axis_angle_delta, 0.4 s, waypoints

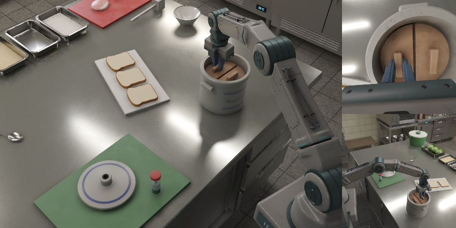R -96 -675 155, -8 -2 -100, -21 98 0, 16. Base. Camera 727 280 1159, -37 -59 -71, -85 53 0

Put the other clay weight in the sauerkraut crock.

position: 0.0 0.1 -0.3; rotation: -0.90 0.42 0.14 0.1; gripper: 3.3
base: 0.0 0.0 0.0
